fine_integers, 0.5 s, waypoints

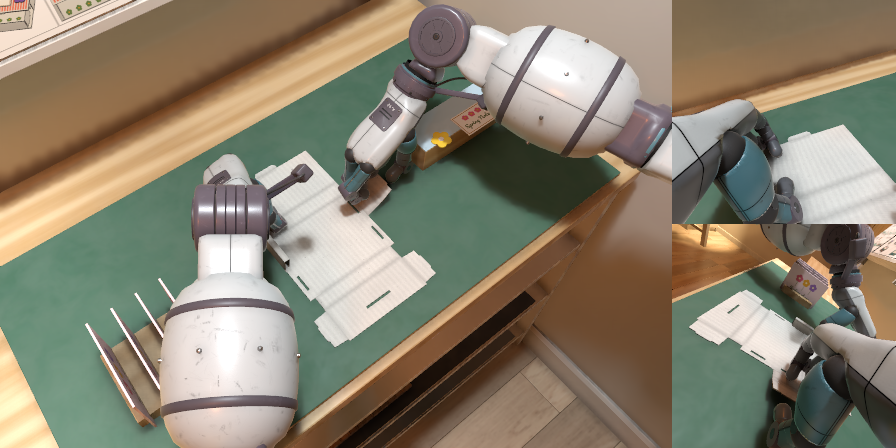R 708 -183 822, 0 5 -100, 1 100 5, 22, tips 24 29 134, 25 88 135, 9 54 93. L 803 -25 808, 3 -34 -94, -100 -2 -3, 19, tips 26 -30 131, 26 -86 134, 9 -54 89. Base. Camera 301 190 1579, 44 -31 -84, -61 -79 -2
70777,-18286,82235,-184,-31401,-805,2155,2418,2909,13352,2515,8761,13526,851,5446,9285,80309,-2531,80836,20614,-20302,3914,1932,2592,-3024,13105,2564,-8585,13425,856,-5407,8924,0,0,0

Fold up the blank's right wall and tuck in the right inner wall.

70747,-17076,81831,-187,-31394,-574,1851,2418,3159,13302,2515,8561,13476,853,5443,9262,80294,-2565,79839,20627,-20331,3929,2210,2382,-2837,13307,2470,-8734,13498,855,-5407,9122,-5,1,1
